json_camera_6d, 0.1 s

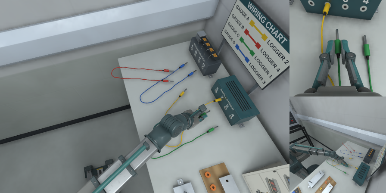R 274 88 787, 75 -11 65, 48 77 -42, 12. Base. Camera 804, -4 -46 -89
{"arm": {"position": [0.274, 0.088, 0.787], "rotation": [0.458, -0.625, -0.632, 0.476, 0.773, -0.420], "gripper": 0.012}, "base": [0.000, 0.000, 0.000]}

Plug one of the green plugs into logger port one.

{"arm": {"position": [0.280, 0.041, 0.790], "rotation": [0.486, -0.592, -0.643, 0.406, 0.804, -0.434], "gripper": 0.000}, "base": [0.000, 0.000, 0.000]}
